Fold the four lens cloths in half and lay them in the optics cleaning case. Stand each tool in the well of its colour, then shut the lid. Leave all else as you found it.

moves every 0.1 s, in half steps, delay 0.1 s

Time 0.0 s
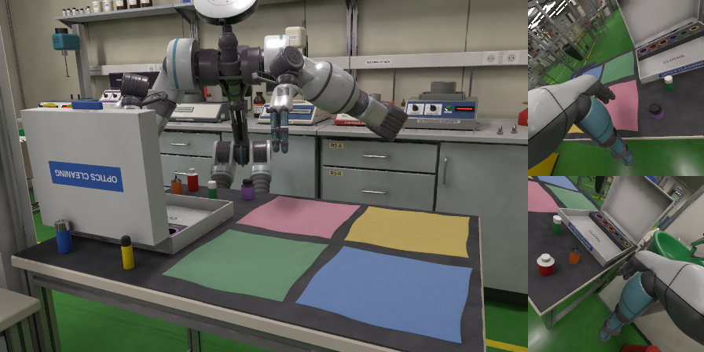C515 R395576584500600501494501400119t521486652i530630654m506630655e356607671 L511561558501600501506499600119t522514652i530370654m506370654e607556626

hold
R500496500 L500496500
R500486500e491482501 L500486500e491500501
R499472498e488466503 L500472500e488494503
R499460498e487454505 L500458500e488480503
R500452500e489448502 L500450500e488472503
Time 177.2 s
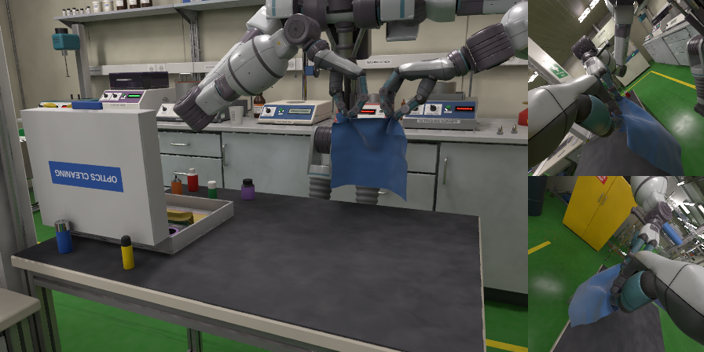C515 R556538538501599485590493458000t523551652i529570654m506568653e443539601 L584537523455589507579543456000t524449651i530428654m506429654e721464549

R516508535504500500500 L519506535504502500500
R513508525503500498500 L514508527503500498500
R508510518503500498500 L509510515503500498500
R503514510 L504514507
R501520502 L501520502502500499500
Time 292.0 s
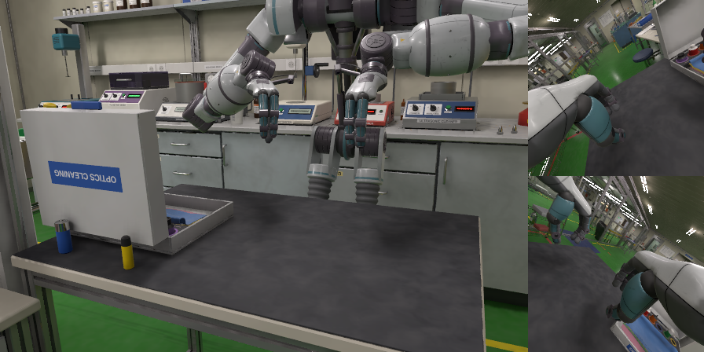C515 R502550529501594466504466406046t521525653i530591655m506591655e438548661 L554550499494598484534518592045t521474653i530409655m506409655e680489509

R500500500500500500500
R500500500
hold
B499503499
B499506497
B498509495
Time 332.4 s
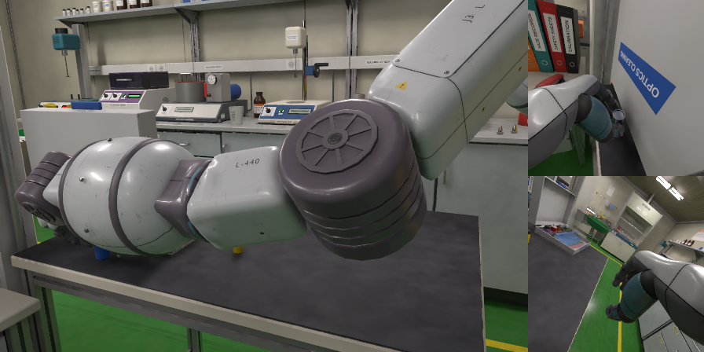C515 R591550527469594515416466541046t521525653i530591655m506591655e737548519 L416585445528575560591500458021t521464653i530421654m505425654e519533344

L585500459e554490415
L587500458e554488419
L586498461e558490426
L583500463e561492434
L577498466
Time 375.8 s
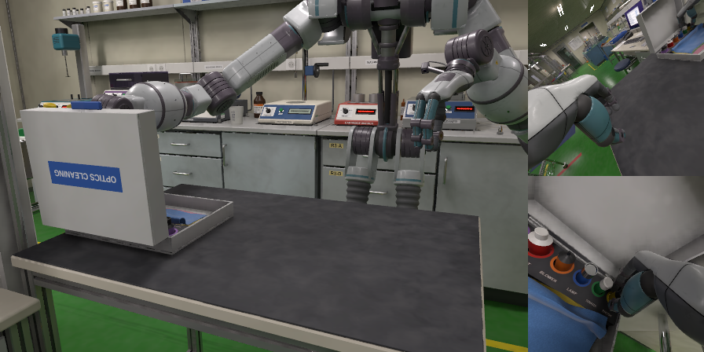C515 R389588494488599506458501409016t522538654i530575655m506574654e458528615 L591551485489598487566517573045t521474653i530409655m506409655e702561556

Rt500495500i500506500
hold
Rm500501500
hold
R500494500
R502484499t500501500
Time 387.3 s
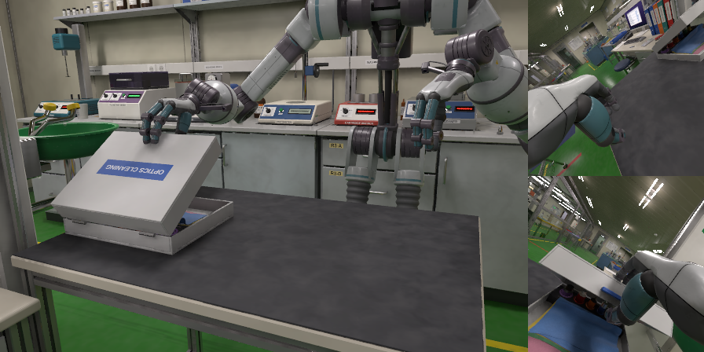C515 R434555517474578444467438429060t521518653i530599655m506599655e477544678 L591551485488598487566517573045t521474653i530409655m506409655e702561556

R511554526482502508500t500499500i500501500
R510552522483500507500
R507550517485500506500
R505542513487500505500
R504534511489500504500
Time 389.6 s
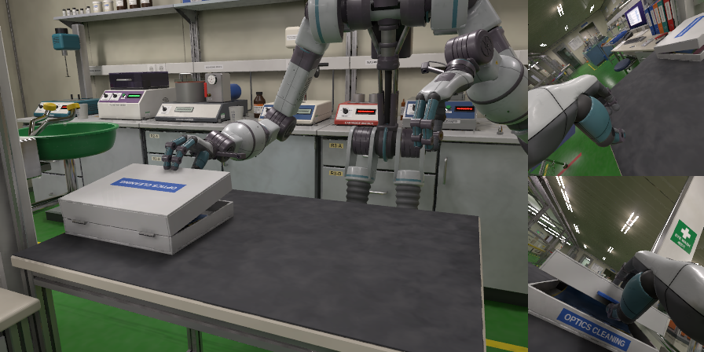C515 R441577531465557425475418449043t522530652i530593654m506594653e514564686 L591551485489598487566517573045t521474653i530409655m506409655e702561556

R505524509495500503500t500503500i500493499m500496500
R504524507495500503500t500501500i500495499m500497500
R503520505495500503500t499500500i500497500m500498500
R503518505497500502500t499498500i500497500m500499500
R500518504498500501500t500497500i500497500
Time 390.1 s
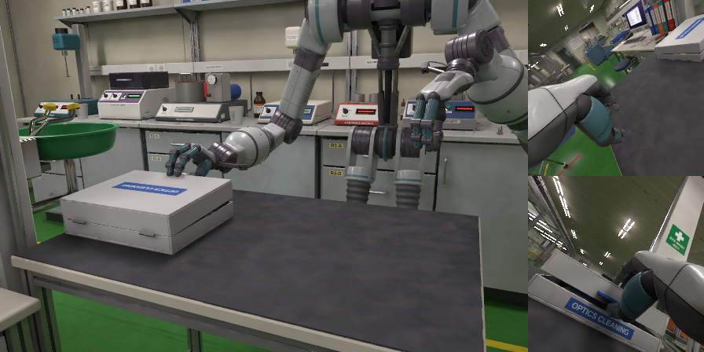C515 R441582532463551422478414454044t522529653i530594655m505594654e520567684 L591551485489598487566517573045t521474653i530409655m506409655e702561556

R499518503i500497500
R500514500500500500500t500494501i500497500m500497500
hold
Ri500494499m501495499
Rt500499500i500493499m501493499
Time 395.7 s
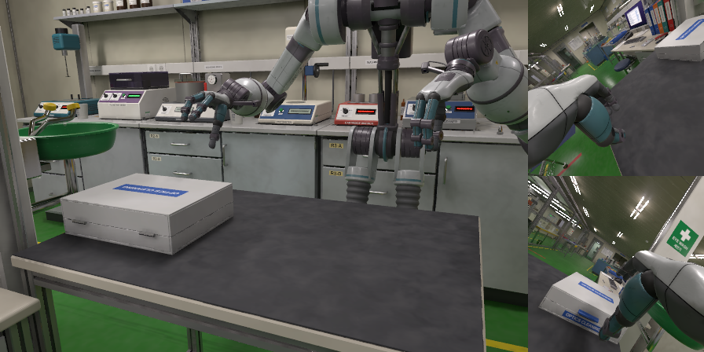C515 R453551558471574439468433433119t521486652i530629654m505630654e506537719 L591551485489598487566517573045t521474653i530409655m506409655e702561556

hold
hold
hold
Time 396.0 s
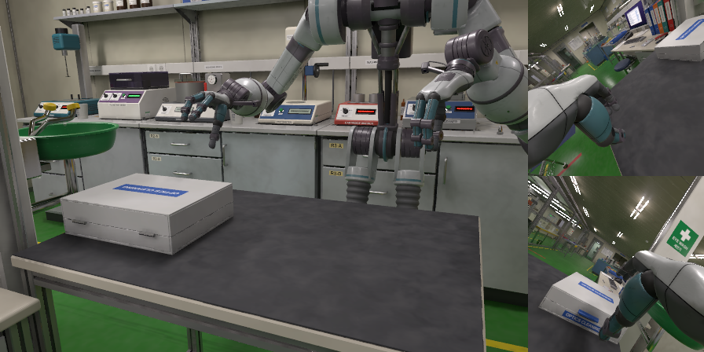C515 R453551558471574439468433433119t521486652i530629654m505630654e506537719 L591551485489598487566517573045t521474653i530409655m506409655e702561556

hold
hold
hold
hold
hold
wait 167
done
